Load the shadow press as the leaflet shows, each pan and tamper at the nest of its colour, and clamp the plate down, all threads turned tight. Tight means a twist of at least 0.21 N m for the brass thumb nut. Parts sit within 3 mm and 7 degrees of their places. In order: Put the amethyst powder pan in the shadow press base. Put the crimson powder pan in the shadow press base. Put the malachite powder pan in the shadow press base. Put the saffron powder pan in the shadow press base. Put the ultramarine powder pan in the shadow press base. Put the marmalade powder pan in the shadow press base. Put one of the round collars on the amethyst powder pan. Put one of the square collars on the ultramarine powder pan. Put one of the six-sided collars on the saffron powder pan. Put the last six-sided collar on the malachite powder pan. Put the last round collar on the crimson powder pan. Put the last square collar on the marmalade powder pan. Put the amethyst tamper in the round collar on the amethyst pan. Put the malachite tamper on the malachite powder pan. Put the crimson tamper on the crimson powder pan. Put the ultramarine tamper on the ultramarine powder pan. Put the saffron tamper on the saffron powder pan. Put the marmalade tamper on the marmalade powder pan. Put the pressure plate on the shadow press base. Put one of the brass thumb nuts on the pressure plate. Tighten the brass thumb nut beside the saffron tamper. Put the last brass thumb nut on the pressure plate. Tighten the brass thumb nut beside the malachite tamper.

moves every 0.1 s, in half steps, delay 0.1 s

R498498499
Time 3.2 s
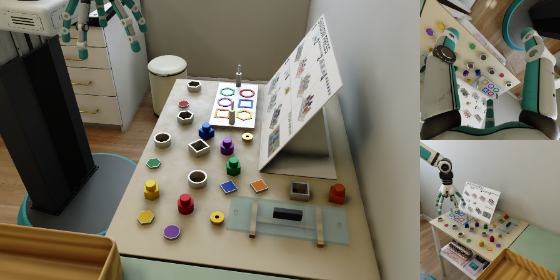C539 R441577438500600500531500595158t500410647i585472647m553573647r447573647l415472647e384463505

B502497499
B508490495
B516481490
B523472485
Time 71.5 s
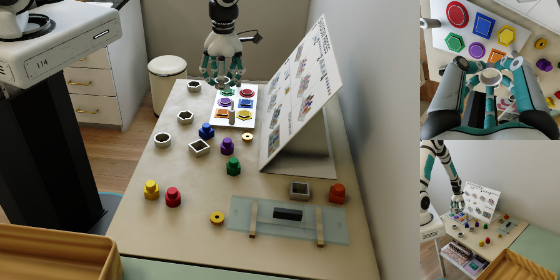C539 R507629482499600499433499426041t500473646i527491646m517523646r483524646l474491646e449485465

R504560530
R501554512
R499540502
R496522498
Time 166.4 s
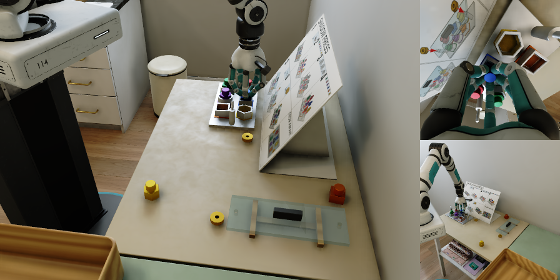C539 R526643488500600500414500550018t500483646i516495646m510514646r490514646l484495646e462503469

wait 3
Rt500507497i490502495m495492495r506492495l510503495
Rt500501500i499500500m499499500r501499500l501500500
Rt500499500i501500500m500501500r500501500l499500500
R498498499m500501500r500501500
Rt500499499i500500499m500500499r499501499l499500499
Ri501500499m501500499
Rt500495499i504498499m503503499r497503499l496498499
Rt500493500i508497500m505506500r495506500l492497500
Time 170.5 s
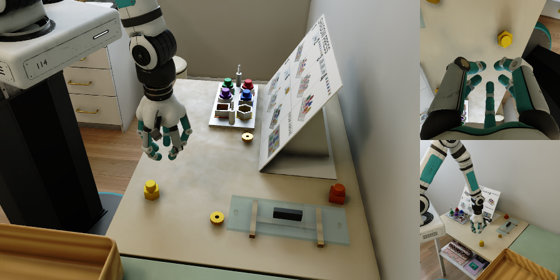C539 R470634405500600501441499581035t500474647i525492646m515521647r485521647l475492647e435477423

R467526452500508500500
R482528474500504500500
R492522489
R496510498
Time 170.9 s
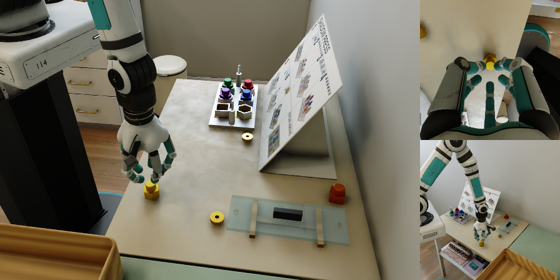C539 R463640394500600501447499585035t500474647i525492646m515521647r485521647l475492647e436482413

hold
hold
R498510499
R498522499497502501500
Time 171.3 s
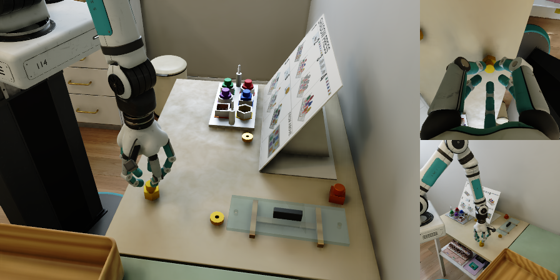C539 R462641394500600501447500585035t500474647i525492646m515521647r485521647l475492647e436483413

R499524497
R498520499
R498516499
R497514501
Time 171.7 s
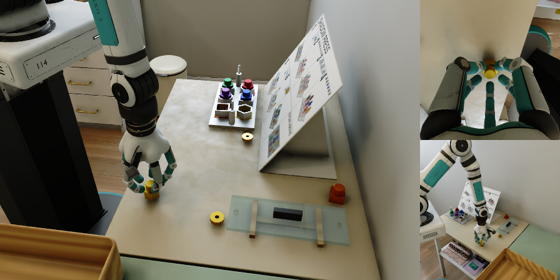C539 R463646394500600500447500585035t500474647i525492646m515521647r485521647l475492647e439486411

hold
hold
hold
Rt500502500i499500501m499498500r501498500l502500500
Rt500506500i496501501m496495500r503495500l505501500
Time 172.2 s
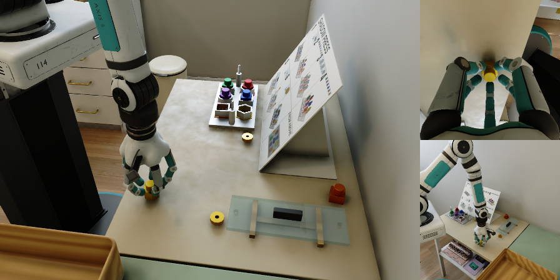C539 R462648394500600500447500585035t500474647i525492646m515521647r485521647l475492647e441487410

Rt500509500i493503500m495493500r505493500l508503500
Rt500505500i490504500m496495500r504495500
Rt500506500i494502500m496495500r504495500l505502500
Rt500500499i494502499m497496499r501499499l505501499
